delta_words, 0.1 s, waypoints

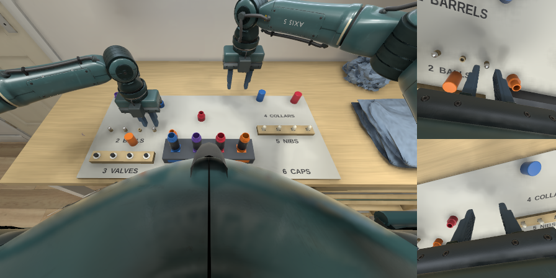R 100 359 452, 0 100 0, 100 0 0, 46. L -194 421 335, 1 100 1, 100 -1 1, 26. Base. Head 0 57. Camera 481, 0 84 54, 100 0 0

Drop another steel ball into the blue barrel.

R up 1 near 1 cw 1 L right 1 down 13 tipaway 0 B499500500 E504498
